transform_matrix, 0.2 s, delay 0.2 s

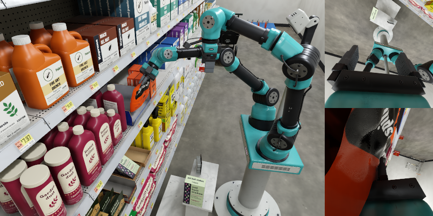R 796 160 666, 46 63 -63, -86 16 -48, 3. L 455 273 835, 0 0 -100, 13 -99 0, 94. Camera 492 1219 1212, 15 -83 -54, -99 -17 -1
right matrix: 0.196 -0.865 0.463 0.796 -0.762 0.163 0.627 0.160 -0.618 -0.475 -0.627 0.666; gripper: 0.003
left matrix: 0.991 0.132 0.001 0.455 0.132 -0.991 -0.002 0.273 0.001 0.002 -1.000 0.835; gripper: 0.094

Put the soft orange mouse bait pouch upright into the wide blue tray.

right matrix: 0.169 -0.880 0.443 0.821 -0.754 0.174 0.633 0.157 -0.634 -0.441 -0.635 0.632; gripper: 0.000
